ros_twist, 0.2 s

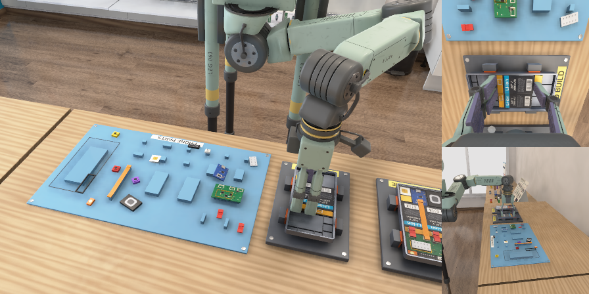R 604 191 908, 0 0 -100, -100 0 0, 70. Camera 1108 159 1433, -73 -20 -66, -26 97 0

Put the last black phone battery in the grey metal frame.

twist: {linear: {x: 0.000, y: 0.000, z: 0.000}, angular: {x: 0.00, y: 0.00, z: 0.00}}
gripper: {position: 0.075}
